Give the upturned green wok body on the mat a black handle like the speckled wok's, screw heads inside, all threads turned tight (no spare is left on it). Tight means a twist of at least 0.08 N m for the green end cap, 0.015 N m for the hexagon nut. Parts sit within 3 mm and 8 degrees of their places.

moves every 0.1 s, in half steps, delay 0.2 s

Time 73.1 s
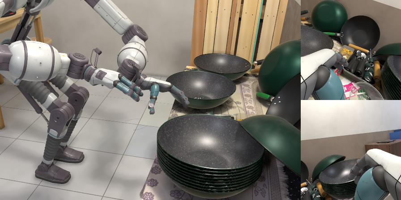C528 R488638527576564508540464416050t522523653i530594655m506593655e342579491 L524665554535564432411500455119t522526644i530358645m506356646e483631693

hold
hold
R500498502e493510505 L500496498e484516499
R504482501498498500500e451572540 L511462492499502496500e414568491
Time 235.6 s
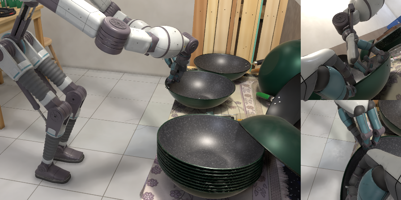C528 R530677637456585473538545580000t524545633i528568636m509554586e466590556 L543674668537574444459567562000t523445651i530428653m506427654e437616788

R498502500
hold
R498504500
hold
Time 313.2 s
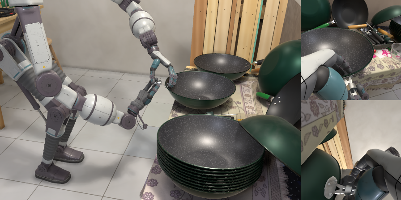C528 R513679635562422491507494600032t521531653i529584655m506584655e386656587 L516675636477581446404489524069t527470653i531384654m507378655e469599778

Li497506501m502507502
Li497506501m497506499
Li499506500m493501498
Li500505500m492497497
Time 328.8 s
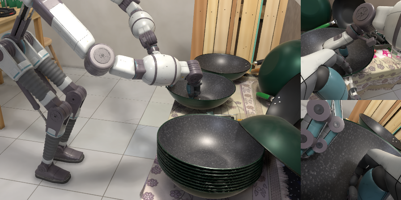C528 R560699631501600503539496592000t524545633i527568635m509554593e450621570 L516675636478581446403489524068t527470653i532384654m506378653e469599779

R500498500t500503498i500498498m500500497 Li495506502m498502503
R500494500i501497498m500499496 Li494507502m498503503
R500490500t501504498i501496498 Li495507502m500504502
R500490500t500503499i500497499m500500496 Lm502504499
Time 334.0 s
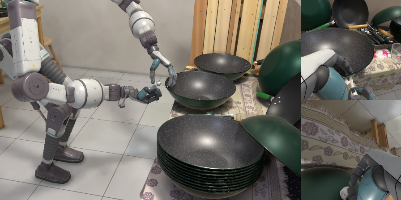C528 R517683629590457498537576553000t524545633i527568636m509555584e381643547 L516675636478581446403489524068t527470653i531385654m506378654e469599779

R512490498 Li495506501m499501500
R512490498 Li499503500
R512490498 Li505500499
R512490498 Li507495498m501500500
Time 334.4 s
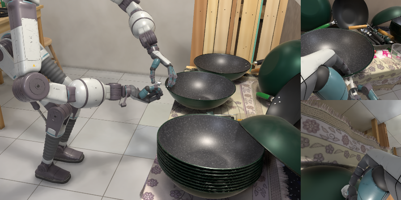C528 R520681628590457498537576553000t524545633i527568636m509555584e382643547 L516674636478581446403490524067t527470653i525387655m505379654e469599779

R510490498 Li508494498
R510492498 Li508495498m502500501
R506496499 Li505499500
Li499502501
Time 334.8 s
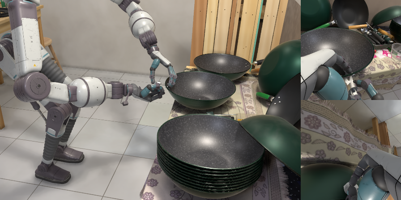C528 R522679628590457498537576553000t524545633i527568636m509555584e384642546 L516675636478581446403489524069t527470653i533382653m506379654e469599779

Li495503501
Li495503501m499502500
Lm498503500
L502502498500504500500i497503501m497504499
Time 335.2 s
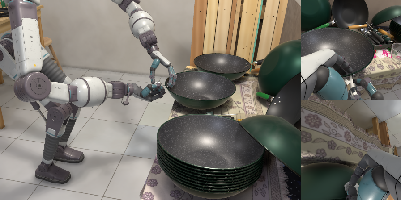C528 R522679628590457498537576553000t524545633i527568636m509555584e384642546 L516675636478581446403489524069t527470653i531384654m507378655e469599779

L502502498500506500500i497505501m498504499
L502502498500508500500i498506501m499504499
L500502498500508500500i500506501m501502499
Li502506501m503501500
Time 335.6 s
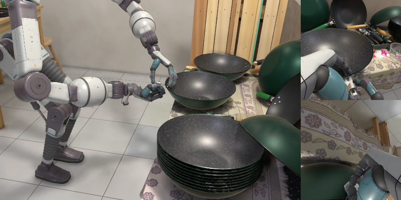C528 R522679628590457498537576553000t524545633i527568636m509555584e384642546 L516675635476581447404490527068t527471653i528385655m504381654e470598778

Li503506501m505499502
Li505506501m506498502
Lm504499502
Li503505500m501498501
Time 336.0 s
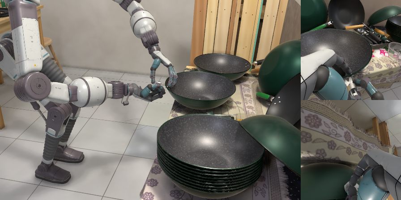C528 R522679628590457498537577553000t524545633i527568636m509555584e384642546 L516675635476581447405490528068t527471653i531385655m508379655e470597778

R504498499 Li500505500m497499500
R506498501 Li497504499m496500499
R506498501 Li494505499
R504498499 Li493505500m498501499
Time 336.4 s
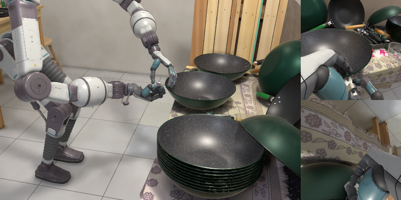C528 R523679628590457499537576553000t524545633i527568636m509555584e384642546 L516675635476581447405490529069t527471653i532385654m508378655e471597778

R504498499 Li493506501m498502499
Li496505502m498503499
R502500500 L500502500500500502500i501506502m498503499
Li506506502m499502500
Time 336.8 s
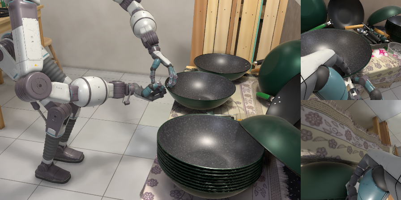C528 R523678628590457499537577553000t524545633i527567636m509555584e385642547 L516674635476581447405490529068t526471653i525385655m505380654e471597778

R502498500 Li507506501m501501501
R504498499 Li507506501m503499502
Li506505500m504499502
Li503503499m504498502
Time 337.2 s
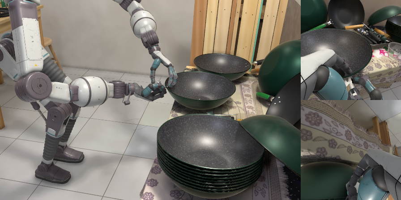C528 R524678628591458499537577553000t524546633i527568636m509555584e385642547 L516674635475581447405490529068t527471653i532386655m505380654e471597778

Li499501499m502499501
Li493501498m499500499
Ri501497498 L500502500i493502500m496501498
Li493503500m494500497
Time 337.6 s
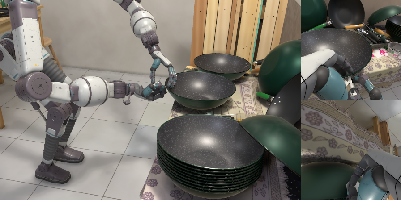C528 R524678627590457498537577553000t524546633i527567636m509555584e385642547 L516675635475581447405490529069t527470653i533384654m509378656e471597778

Rt501503499 Li494506502m493502498
Rm500500499 Li496507502m495503498
Li500507502m499504500
R498502500 Li505508502m504504501
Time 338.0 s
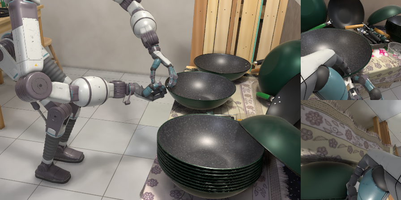C528 R524678627590457498537576553000t525545633i528567635m509555584e385642547 L516674635475581447405490529068t527470653i525384654m501379653e471597778

R496502501 Li507508501m507503503
Li507508501m507504504
Li506506500m507504503
Li504503499m505502502
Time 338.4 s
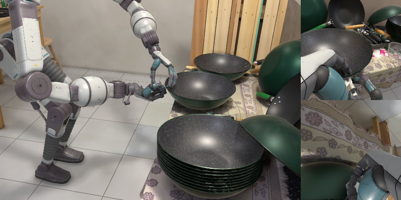C528 R523678628590457499537577553000t525545634i528567635m509555583e385642547 L516675635476581447405490528068t527472653i533387655m508381656e471597778

Li499501499m501499500
Li494499499m496497498
Li493499499m492495496
Li493499500m492494496
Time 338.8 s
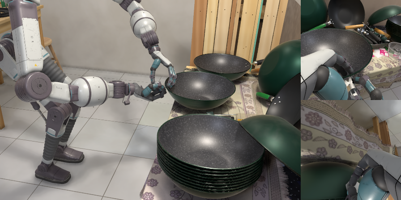C528 R523678628590457498537577553000t525545634i528567635m509555583e385642547 L516675635475581447405490529068t527471653i533386654m510379656e471597778

Li493501501m493497497
Li495504501m500501500
Li500506502m503504502
R498502500 Li506508502
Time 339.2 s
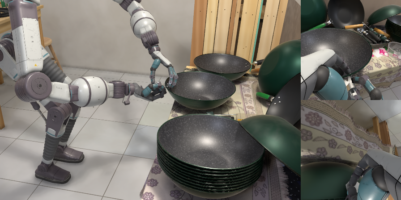C528 R523678628590457498537577553000t525545634i528567635m509555583e385642547 L516675635475581447405490529070t527470653i524384654m502376652e471597778

R496502501 Li507509502
Li507509501m501501501
Li507506500
Li505503499
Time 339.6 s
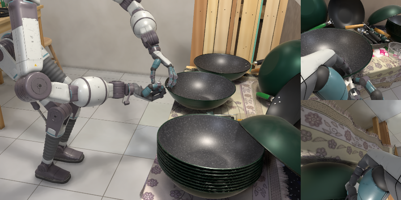C528 R523679628590457498537577553000t525545634i528567635m509555583e384642547 L516675635475581447405490528069t527471653i532386655m505378654e471597778

Li501501499
Li494501499m500501500
Li493501499m500502499
R500500500496502501500 Li493502500m501503499
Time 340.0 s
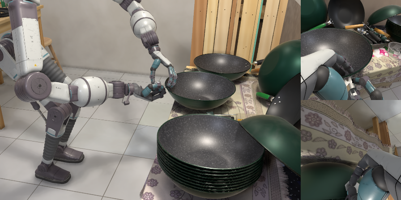C528 R523679628590457498537577553000t525545634i528567635m509555583e384642547 L516675635475581447405490529069t527471653i534385654m506378655e471597778

R502502500488506500500 Li493503501m501504499
R502500500484508499500 Li494506502
R502500500482510500500 Li498507502m500503501
R502500502484508499500 Li503507502m499501502
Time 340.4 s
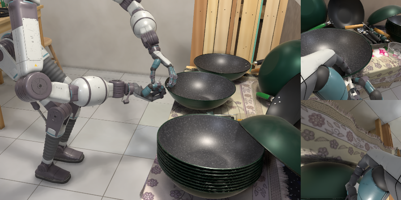C528 R523679627590457498539581544000t525545634i528567635m509555583e385643548 L516675635475581447405490529068t527471653i524385655m507380653e471597778

R502500502490504500500 Li507507501
R502500500496502501500 Li507507500m498499502
R502498500 Li507504500m498498501
Ri500498499 Li506502499m498498500
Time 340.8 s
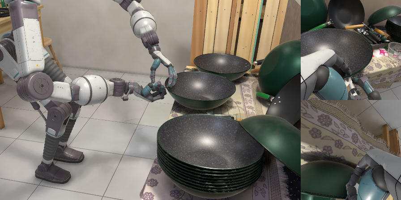C528 R523679628591458499540584537000t525545634i528567635m509555583e386643549 L516675635475581447405490529068t527472653i530386655m506380655e471597778

R502500500 Li502502499m500499498
R502500500 Li497501499m501500497
Li493500500m503500497
R502498500504500499500i500499500 Li493501501m503502498
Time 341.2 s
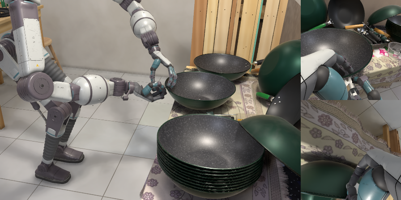C528 R524679628591458498540584537000t525545634i528567635m509555583e386643549 L516675635475581447405490529069t527471653i534385654m505378654e471597778

R502500500510496500500m500500501 Li493505502m501501501
R500500500518492500500 Li494507502
R498500498520490500500i500498499
R498500500520490500500t499501500m500499501e497494486 Li500508501m499501501
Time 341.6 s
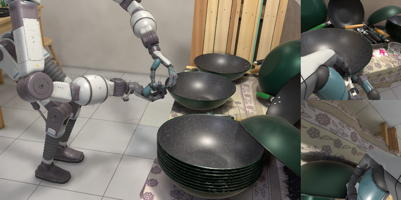C528 R524678628590457498539581545000t525547633i527568636m509555584e385643548 L516675635475581447405490529069t527470653i526384655m507378654e471597778

R500500500521490502500t499501500i500497499 Li505507500
R500500500521490502500t499501499 Li507503500
R500500498520490500500t500502499i501497499m500500499 Li507501499
R500500498516490499500t500503499m500501497 Li507502499
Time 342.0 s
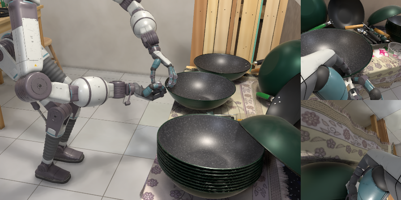C528 R524678628591458498534571561000t524548633i528566635m509554585e384642546 L516675635475581447405490529069t527471653i530385655m506379655e471597778

R500500500508494500500i500497499
Rt500502499i500498499m500500496 Li500503500
Rt500501500i500499500m500500499 Li494502501m499502500
Rm500500501 Li493504502
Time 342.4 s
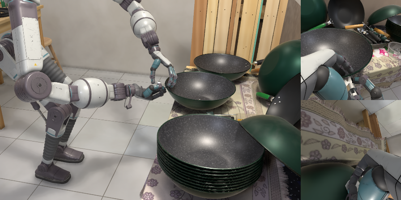C528 R524678628591458498532567567000t524549632i528565635m509555582e385641544 L516675635475581447405490529068t527471653i536386654m506378654e471597778

Rm500500503 Li493507502m500503500
Ri500498499m500500503 Li493507502
Lm501503500
Rm500500502 Li497506500m501502500
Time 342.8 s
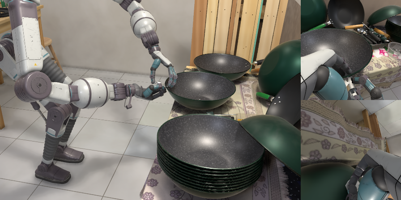C528 R524678628591458498532567566000t524548633i528565636m509555583e385641544 L516674635475581447405490529068t527471653i527386655m505380654e471597778

Li503501499m501500500
Li508496498m501499500
Li508495498m500498500
Li508498498m499498500
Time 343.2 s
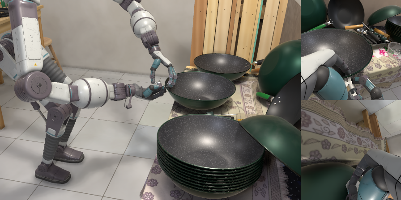C528 R524678628591458498532568566000t524548633i528565635m509555585e385641544 L516675635475581447405490529069t527471653i528384654m507380654e471597778

Li502501500m498498501
Li498503501m497500501
Li495503501m498502501
Li496503501m499505500
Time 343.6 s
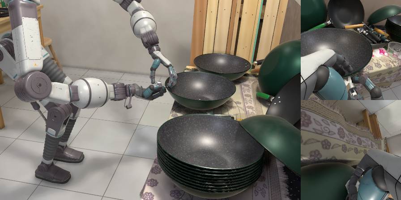C528 R524678628591458498532567566000t524548633i528565635m509555585e385641544 L516675635475581447405489529070t527470653i534383654m505376655e471597778

Li495504502m501507500
Li495507502m502508499
Li496508502m503508499
Li499508501m503507499
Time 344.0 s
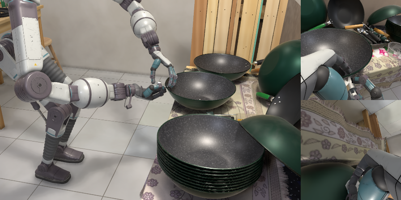C528 R524678628591458498532567566000t524548633i528565635m509555585e385641544 L516675635475581447405490529068t527471653i528384655m505379655e471597778

Li502507500m502504500
Li505502500m500500501
Li507498499m498497502
Li507497498m496495501
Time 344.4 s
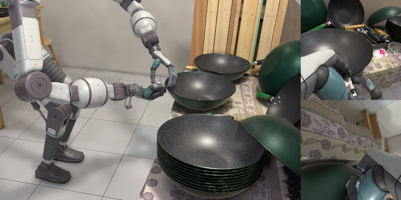C528 R524678628591458498532568566000t524548633i528565635m509555585e385641544 L516675635475581447405490529067t526472653i529386655m508382654e471597778

Li504496498m494494501
Li499498498m495496500
Li496501500m497499499
R500500500496502499500i500499499m500500501 Li495503501m501504499
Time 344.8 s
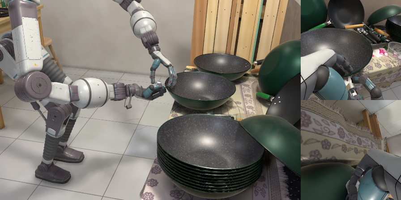C528 R524678628591458498532567566000t524548633i528565635m509555585e385641544 L516675635475581447405489529071t527470653i535382653m502375655e471597778

R500500500489506498500t500498500i500503500m500500503 Lm504504499
R498502500482508500500t500495500i499508500 Li497505502m506505500
R498502502480510500500t500494500i499509500m500500503 Li497507502m507507500
R500500502484508501500m500500503 Li497507502m506508500
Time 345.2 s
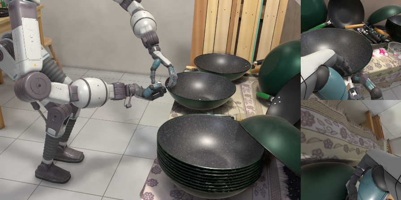C528 R524678627591458499535572560000t524547633i528568635m509555587e384642546 L516675635475581447405489529069t527470653i530384654m505378654e471597778

R502498502492504500500 Li498508502m503507501
R504498499t500499500m500500503 Li500508501m499503501
R506498499m500500503 Li501507500m493499502
Rm499500503 Li503501499m493495501
